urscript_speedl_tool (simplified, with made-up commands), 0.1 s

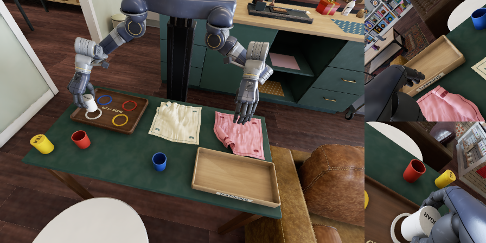R -396 579 576, 0 100 0, -31 0 -95, 42, tips 16 16 124, 24 73 125, 5 73 125, -10 42 56, -22 42 51. L 267 499 493, 0 100 0, 18 0 98, 96, tips 15 12 123, 21 -106 124, 4 -106 125, -13 -107 122, -28 -104 102. Base. Camera 670, 6 77 64, 100 -8 0

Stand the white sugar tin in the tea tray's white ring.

right: speedl(in_tool([0.001, -0.003, 0.010, 0.00, 0.00, 0.00]), a=5)
right: rq_move(183)
right: set_thumb([0.000, 0.000, 0.000])
right: set_index([0.000, 0.000, 0.000])
right: set_middle([0.000, 0.000, 0.000])
right: set_ring([0.000, 0.000, 0.000])
right: set_little([0.000, 0.000, 0.000])
left: speedl(in_tool([-0.002, -0.004, 0.003, 0.00, 0.00, 0.00]), a=5)
left: rq_move(0)
left: set_thumb([0.000, 0.000, 0.000])
left: set_index([0.000, 0.000, 0.000])
left: set_middle([0.000, 0.000, 0.000])
left: set_ring([0.000, 0.000, 0.000])
left: set_little([0.000, 0.000, 0.000])
set_base([0.000, 0.000, 0.00])
